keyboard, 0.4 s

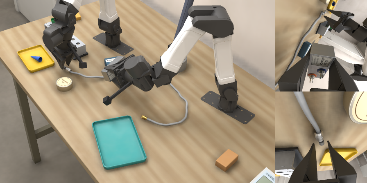R -283 988 1325, -33 91 26, -63 -1 -78, 30. L -97 927 1194, -54 25 81, -33 -94 7, 45. Camera 1013, 1 65 76, 100 -1 0

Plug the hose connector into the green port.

R> a1 f8 L> x10
